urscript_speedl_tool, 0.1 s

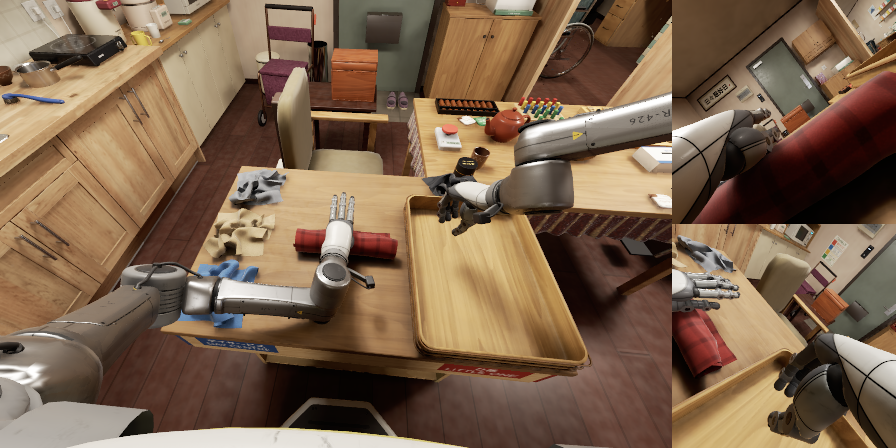R 273 503 411, 0 100 0, -31 0 95, 26, tips 15 29 134, 25 71 136, 7 72 135, -11 72 132. L 24 626 465, 6 82 57, -8 57 -82, 42, tips 30 -102 104, 29 -155 105, 5 -166 110, -19 -156 105. Base. Camera 641, 0 77 63, 100 0 0

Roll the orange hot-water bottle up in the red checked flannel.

speedl(in_tool([0.000, 0.000, 0.000, 0.00, 0.00, 0.00]), a=5) # right
rq_move(191) # right
set_thumb([0.000, 0.000, 0.000]) # right
set_index([0.000, 0.000, 0.000]) # right
set_middle([0.000, 0.000, 0.000]) # right
set_ring([0.000, 0.000, 0.000]) # right
speedl(in_tool([0.000, 0.000, 0.000, 0.00, 0.00, 0.00]), a=5) # left
rq_move(148) # left
set_thumb([0.000, 0.000, 0.000]) # left
set_index([0.000, 0.000, 0.000]) # left
set_middle([0.000, 0.000, 0.000]) # left
set_ring([0.000, 0.000, 0.000]) # left
set_base([0.000, 0.000, 0.00])
